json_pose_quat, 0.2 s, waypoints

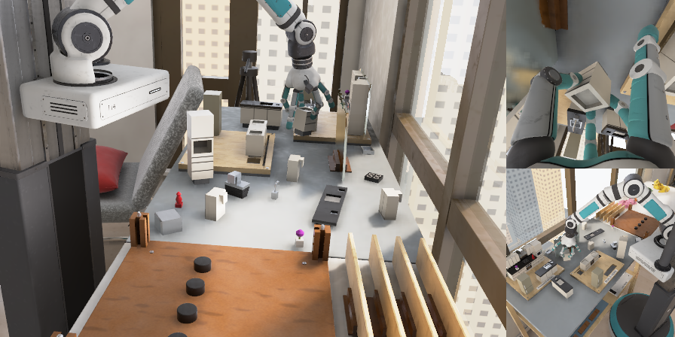R 468 498 105, 6 20 -98, -89 46 4, 52, tips 0 -34 146, 99 -32 141, 20 28 146, -20 28 147, -90 -29 145. Base. Camera 851 -969 518, -32 87 -37, 93 36 4
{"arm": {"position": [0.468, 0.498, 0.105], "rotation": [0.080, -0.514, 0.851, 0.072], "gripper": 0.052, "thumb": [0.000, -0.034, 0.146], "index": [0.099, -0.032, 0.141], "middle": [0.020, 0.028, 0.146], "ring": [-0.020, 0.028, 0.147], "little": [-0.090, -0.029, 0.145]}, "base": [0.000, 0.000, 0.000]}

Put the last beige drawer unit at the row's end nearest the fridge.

{"arm": {"position": [0.456, 0.516, 0.125], "rotation": [0.063, -0.407, 0.910, 0.051], "gripper": 0.038, "thumb": [0.000, -0.027, 0.144], "index": [0.101, -0.033, 0.140], "middle": [0.018, 0.022, 0.144], "ring": [-0.018, 0.022, 0.145], "little": [-0.091, -0.030, 0.145]}}
